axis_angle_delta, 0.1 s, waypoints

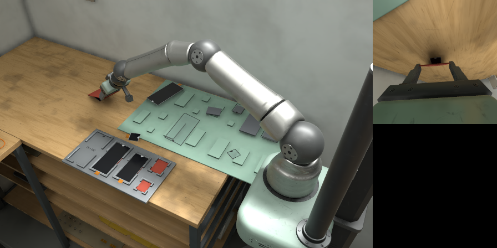R 846 -135 70, 58 -17 -79, 28 96 1, 73. Base. Camera -19 728 990, 36 -63 -69, -87 -49 -1

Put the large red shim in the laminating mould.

position: -4.4 0.7 0.9; rotation: -0.06 0.95 -0.29 0.4; gripper: 6.3
base: 0.0 0.0 0.0
